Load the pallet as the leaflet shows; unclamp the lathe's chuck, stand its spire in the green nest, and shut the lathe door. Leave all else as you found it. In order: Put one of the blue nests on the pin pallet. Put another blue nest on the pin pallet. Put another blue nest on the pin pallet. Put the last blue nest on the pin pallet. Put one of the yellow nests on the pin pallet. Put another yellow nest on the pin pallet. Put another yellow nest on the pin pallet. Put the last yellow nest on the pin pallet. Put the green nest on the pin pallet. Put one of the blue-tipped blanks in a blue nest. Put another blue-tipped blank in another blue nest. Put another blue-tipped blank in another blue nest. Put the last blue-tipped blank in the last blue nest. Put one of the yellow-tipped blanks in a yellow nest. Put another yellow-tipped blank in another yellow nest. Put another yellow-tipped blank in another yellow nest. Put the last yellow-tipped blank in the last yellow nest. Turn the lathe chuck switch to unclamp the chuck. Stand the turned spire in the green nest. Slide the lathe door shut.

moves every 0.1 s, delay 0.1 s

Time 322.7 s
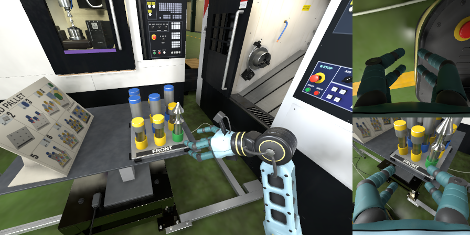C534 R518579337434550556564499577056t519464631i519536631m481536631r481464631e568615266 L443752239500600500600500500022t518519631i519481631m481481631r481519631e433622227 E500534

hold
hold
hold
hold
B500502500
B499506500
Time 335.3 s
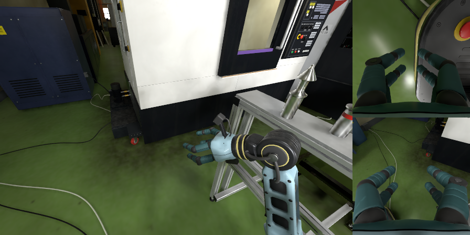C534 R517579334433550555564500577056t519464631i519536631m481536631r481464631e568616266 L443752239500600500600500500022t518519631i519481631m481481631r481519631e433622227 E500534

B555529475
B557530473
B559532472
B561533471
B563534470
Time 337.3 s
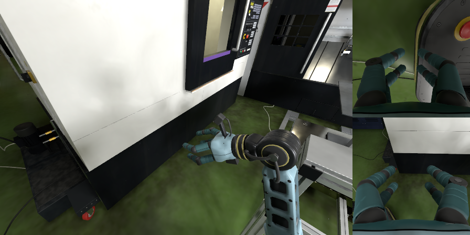C534 R517579334434550555564500577056t519464631i519536631m481536631r481464631e570616263 L444752238500600500600500500022t518519631i519481631m481481631r481519631e435622222 E500534

B565535469
B564534470
B562533471
B561532472
B558531473
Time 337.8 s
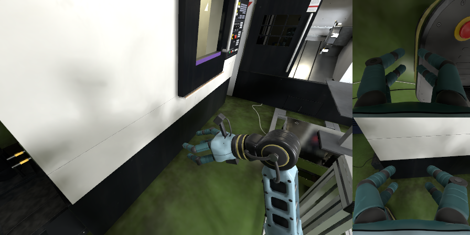C534 R517579334434550555564500577056t519464631i519536631m481536631r481464631e569616263 L444752238500600500600500500022t518519631i519481631m481481631r481519631e435622223 E500534

B556530473
B553528475
B551527476
B548526477
B546525478
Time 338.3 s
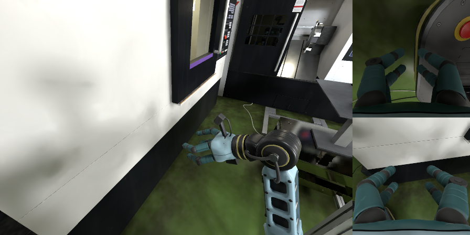C534 R517579334434550555564500577056t519464631i519536631m481536631r481464631e569616263 L443752238500600500600500500022t518519631i519481631m481481631r481519631e434622223 E500534

B543523480
B540521482
B536520483
B533518484
B530516486
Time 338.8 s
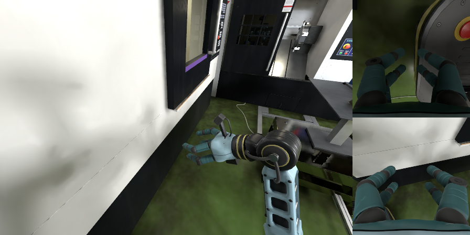C534 R517579334434550555564500577056t519464631i519536631m481536631r481464631e568616265 L443752238500600500600500500022t518519631i519481631m481481631r481519631e433622226 E500534

B526514487
B523513489
B519511491
B516509493
B512507494
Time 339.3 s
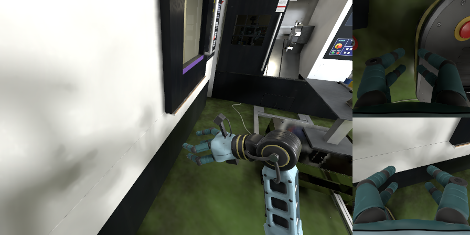C534 R517579334434550555564500577056t519464631i519536631m481536631r481464631e568616264 L443752238500600500600500500022t518519631i519481631m481481631r481519631e434622225 E500534

B508505496
B505502498
hold
hold
hold
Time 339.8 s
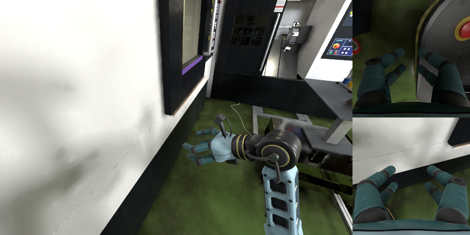C534 R517579334434550555564500577056t519464631i519536631m481536631r481464631e568616265 L443752238500600500600500500022t518519631i519481631m481481631r481519631e433622227 E500534

hold
hold
hold
hold
B501500500
B504499499
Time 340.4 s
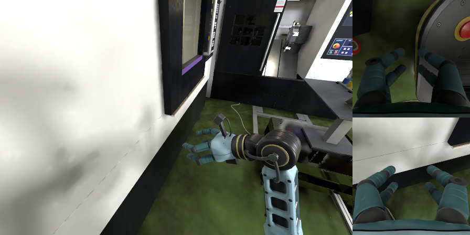C534 R517579334434550555564500577056t519464631i519536631m481536631r481464631e568616265 L443752239500600500600500500022t518519631i519481631m481481631r481519631e433622227 E500534

B508497499
B513495498
B519494497
B524492496
B528491495
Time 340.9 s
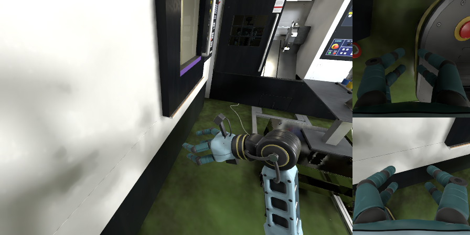C534 R517579334434550556564500577056t519464631i519536631m481536631r481464631e567616265 L443752239500600500600500500022t518519631i519481631m481481631r481519631e433622226 E500534

B532489495
B537487494
B541486494
B545485493
B549483492
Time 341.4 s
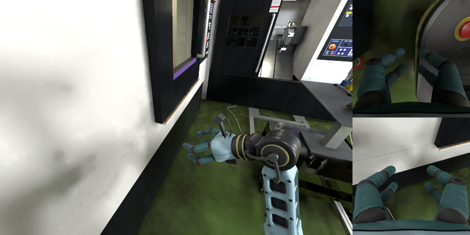C534 R517579334434550556564500577056t519464631i519536631m481536631r481464631e567616264 L443752239500600500600500500022t518519631i519481631m481481631r481519631e432622225 E500534

B552482491
B556481491
B559480491
B562478490
B564478489
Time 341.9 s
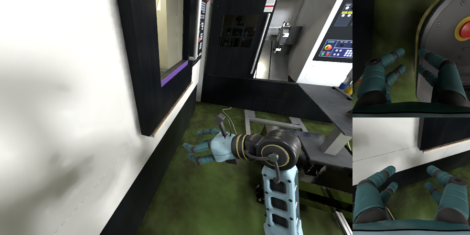C534 R517579334434550556564500577056t519464631i519536631m481536631r481464631e568616266 L443752239500600500600500500022t518519631i519481631m481481631r481519631e433622227 E500534

B567477489
B569476489
B571475489
B572475488
B573475488
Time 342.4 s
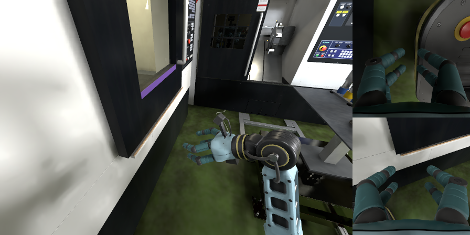C534 R517579334434550555564500577056t519464631i519536631m481536631r481464631e568616266 L443752239500600500600500500022t518519631i519481631m481481631r481519631e433622227 E500534

B573475488
B574474488
B575474488
B575474488
B573475488
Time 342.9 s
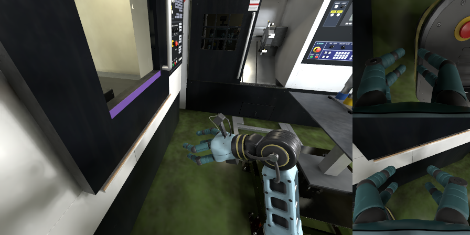C534 R517579334434550555564500577056t519464631i519536631m481536631r481464631e566616262 L443752239500600500600500500022t518519631i519481631m481481631r481519631e432622223 E500534

B572475488
B572475489
B571475489
B568476489
B566477489
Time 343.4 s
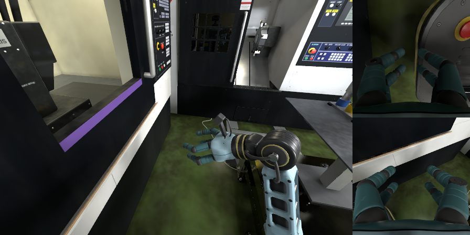C534 R517579334434550555564500577056t519464631i519536631m481536631r481464631e568616265 L443752239500600500600500500022t518519631i519481631m481481631r481519631e433622227 E500534

B564478490
B561479490
B558480490
B555481491
B551483492
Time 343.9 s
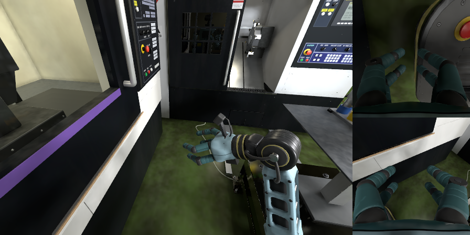C534 R517579334433550555564500577056t519464631i519536631m481536631r481464631e567616262 L443752238500600500600500500022t518519631i519481631m481481631r481519631e432622223 E500534

B547484493
B544485493
B540486493
B536488494
B531490495
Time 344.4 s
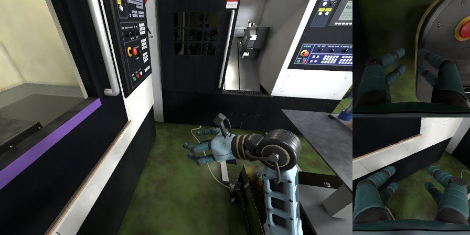C534 R517579334433550555564500577056t519464631i519536631m481536631r481464631e568616265 L443752238500600500600500500022t518519631i519481631m481481631r481519631e433622226 E500534

B527491496
B522492496
B517494497
B512496498
B507498499
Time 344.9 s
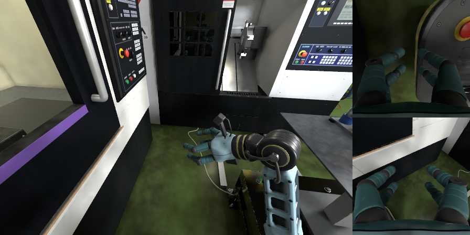C534 R517579334433550555564500577056t519464631i519536631m481536631r481464631e567616264 L443752238500600500600500500022t518519631i519481631m481481631r481519631e432622225 E500534

B504499499
B506500497
B513500493
B522501487
B532501482
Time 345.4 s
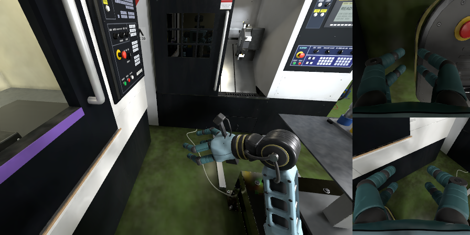C533 R517578334434550556564500577056t519464631i519536631m481536631r481464631e568616266 L443752239500600500600500500022t518519631i519481631m481481631r481519631e433622226 E500534

B540501478
B548500474
B554500470
B559500467
B563500465
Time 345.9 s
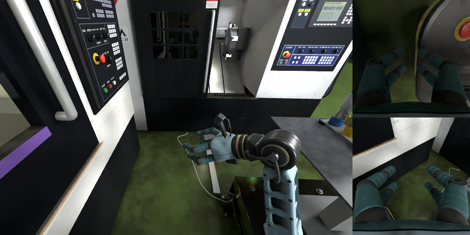C534 R517579334434550556564500577056t519464631i519536631m481536631r481464631e568616266 L443752239500600500600500500022t518519631i519481631m481481631r481519631e433622227 E500534

B567500463
B570500462
B571500461
B570500461
B568500462
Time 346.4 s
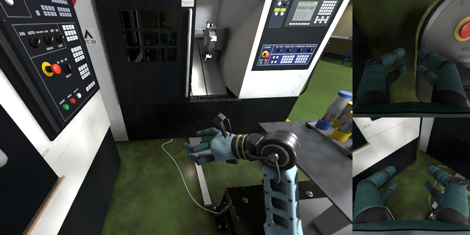C534 R517579334434550555564500577056t519464631i519536631m481536631r481464631e568616263 L443752238500600500600500500022t518519631i519481631m481481631r481519631e433622222 E500534

B566500464
B562500466
B557500468
B551500471
B545500475
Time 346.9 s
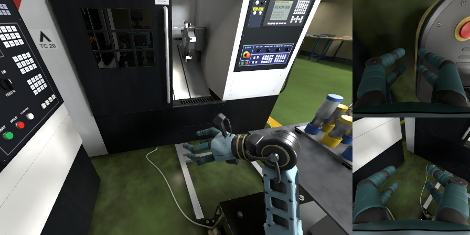C534 R517579334434550555564500577056t519464631i519536631m481536631r481464631e568616265 L443752238500600500600500500022t518519631i519481631m481481631r481519631e433622226 E500534

B537501480
B529501484
B520500489
B511500494
B506501498
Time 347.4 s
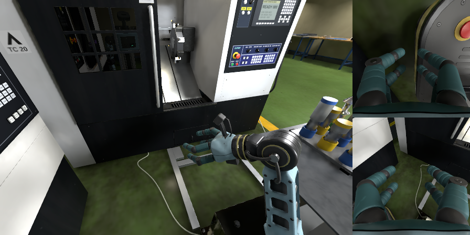C534 R517579333434550555564500577056t519464631i519536631m481536631r481464631e568616265 L443752238500600500600500500022t518519631i519481631m481481631r481519631e433622226 E500534

B510505498
B521510495
B534516492
B545520490
B553523489
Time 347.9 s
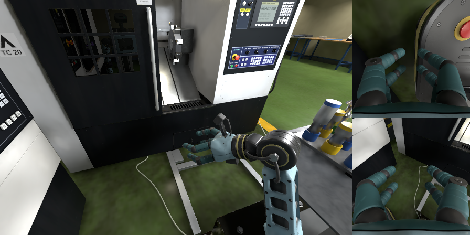C533 R517578334433550556564500577056t519464631i519536631m481536631r481464631e568616264 L443752239500600500600500500022t518519631i519481631m481481631r481519631e434622225 E500534

B558525488
B560527487
B560527487
B558526487
B553523488
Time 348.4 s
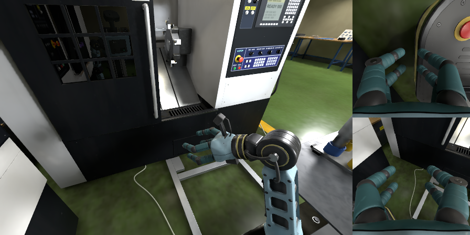C534 R517579334434550555564500577056t519464631i519536631m481536631r481464631e569616263 L443752238500600500600500500022t518519631i519481631m481481631r481519631e435622223 E500534

B545520490
B536516493
B525511495
B513506497
hold
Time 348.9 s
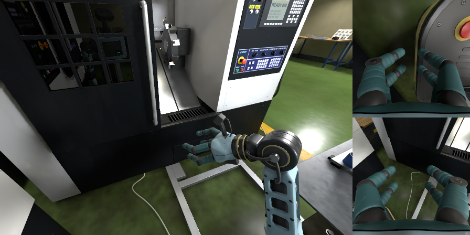C534 R517579333434550555564500577056t519464631i519536631m481536631r481464631e569616264 L444752238500600500600500500022t518519631i519481631m481481631r481519631e434622225 E500534

hold
hold
hold
hold
hold
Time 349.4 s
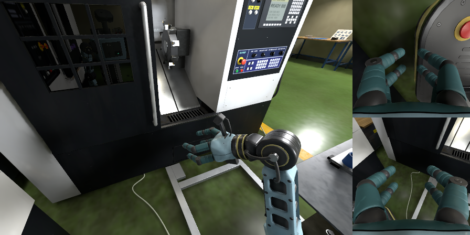C534 R517579334434550555564500577056t519464631i519536631m481536631r481464631e568616265 L443752239500600500600500500022t518519631i519481631m481481631r481519631e433622227 E500534

hold
hold
B502501499
B508505498
B516510497
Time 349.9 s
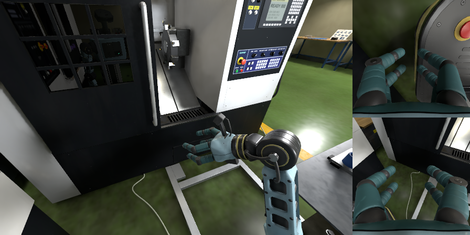C534 R517579334433550555564500577056t519464631i519536631m481536631r481464631e568616266 L443752239500600500600500500022t518519631i519481631m481481631r481519631e433622227 E500534

B524515495
B532519493
B539523492
B545526491
B550529489
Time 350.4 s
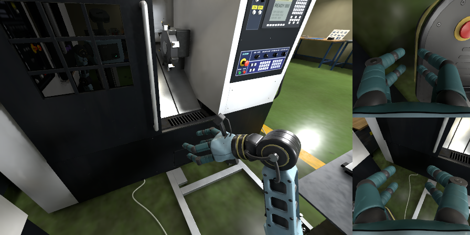C534 R517579334433550556564500577056t519464631i519536631m481536631r481464631e568616266 L443752239500600500600500500022t518519631i519481631m481481631r481519631e433622227 E500534

B554532488
B558534487
B561536487
B563537487
B563537487
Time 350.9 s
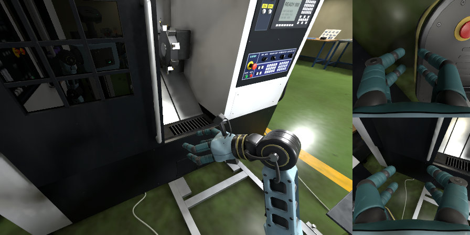C534 R517579334434550555564500577056t519464631i519536631m481536631r481464631e570616263 L443752239500600500600500500022t518519631i519481631m481481631r481519631e435622223 E500534

B563537486
B561536486
B559535487
B555532489
B551530489
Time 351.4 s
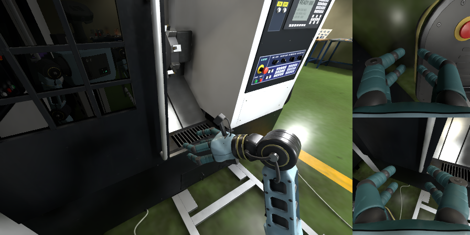C534 R517579334434550555564500577056t519464631i519536631m481536631r481464631e570616263 L443752238500600500600500500022t518519631i519481631m481481631r481519631e435622223 E500534

B546527490
B540524491
B533520493
B526515495
B518511496
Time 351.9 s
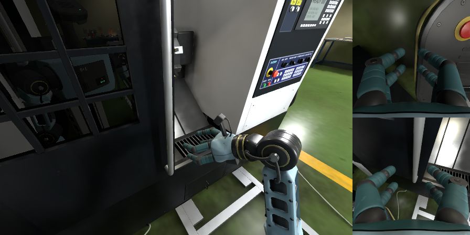C534 R517579334434550555564500577056t519464631i519536631m481536631r481464631e568616265 L444752238500600500600500500022t518519631i519481631m481481631r481519631e433622226 E500534

B510506498
B506504497
B511506491
B524513479
B537519468
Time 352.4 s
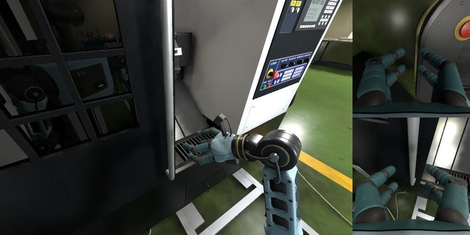C533 R517578334433550556564500577056t519464631i519536631m481536631r481464631e567616266 L443752240500600501600500500022t518519631i519481631m481481631r481519631e433622227 E500534

B547524460
B553527456
B554528455
B550526458
B542522464
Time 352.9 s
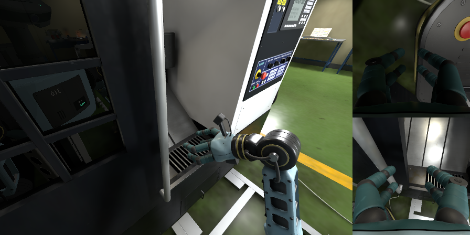C534 R517579334434550555564500577056t519464631i519536631m481536631r481464631e568616265 L443752238500600500600500500022t518519631i519481631m481481631r481519631e433622227 E500534

B531516473
B517509485
hold
hold
hold
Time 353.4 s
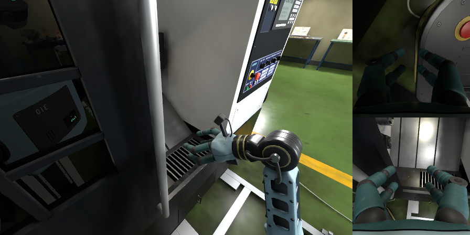C534 R518579333434550555564500577056t519464631i519536631m481536631r481464631e568616265 L443752238500600500600500500022t518519631i519481631m481481631r481519631e433622226 E500534

hold
hold
hold
hold
hold
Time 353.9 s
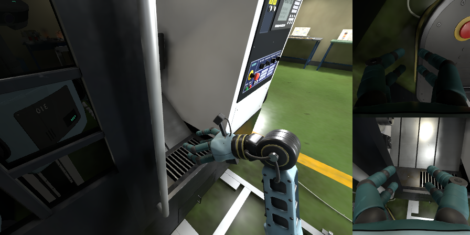C534 R517579334434550555564500577056t519464631i519536631m481536631r481464631e568616265 L443752239500600500600500500022t518519631i519481631m481481631r481519631e433622227 E500534

R498501495501498502500t500505500i500495500m500495500r500505500
R495501491503496505500
R491503483505492509500t500505500i500495500m500495500r500505500
R488503477507489512500i500495499m500495499r500505499
R485504473508487515500t500511498i500483497m500483497r500517497e491515457
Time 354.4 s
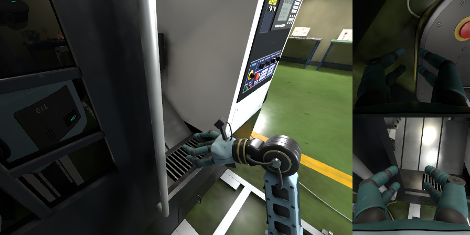C534 R515579331428544553560501580047t519469631i519532631m481532631r481468631e568617262 L443752239500600500600500500022t518519631i519481631m481481631r481519631e433622227 E500534

R484504471509486516500t500505499i500493499m500493499r500507499e489513453
R483505470509486517500t500499501i500502501m500502501r500498501e488511452
R484505470509486517500t500495501e489508454
R484505470509486517500m500506501r500494501e489505456
R484505472508486516500
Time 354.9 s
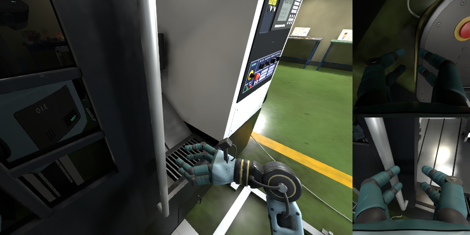C534 R508581319412521542543502590040t519471631i519528631m481528631r481472631e564622244 L443752239500600500600500500022t518519631i519481631m481481631r481519631e433622227 E500534

R483504476508487515500
R481503482506489513500
R477502491504493509500
R472501498502496505500
R468501503e485499506
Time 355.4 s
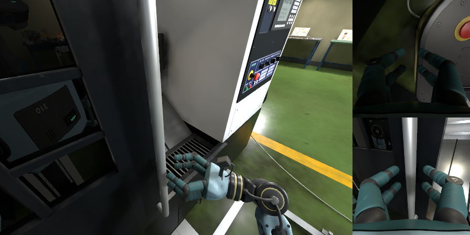C534 R500582311404501529529500596042t519471631i519529631m481529631r481471631e560623232 L443752239500600500600500500022t518519631i519481631m481481631r481519631e433622227 E500534

R467500506e484499509
R469500507e484499510
R473499507e487499510
R482500505e491499507
hold
